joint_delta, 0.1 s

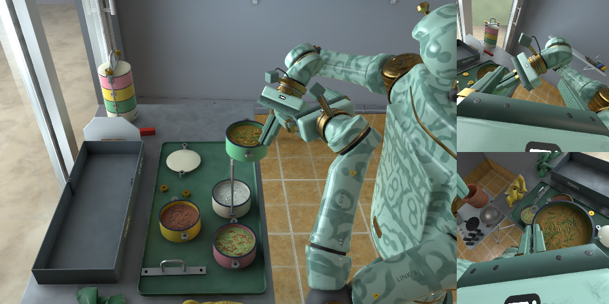R joints 72 54 -47 138 -133 90 0, 436 -118 274, 45 54 -71, 77 -64 0, 4. L joints 72 16 -46 136 77 -78 -115, 363 -92 394, 26 -94 -24, -92 -32 24, 110. Torso joints 291. Base. Camera 545 688 906, -2 -77 -64, -100 2 0

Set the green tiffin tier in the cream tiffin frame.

R502489495449515486460497 L500500500501500500500500 B500500500
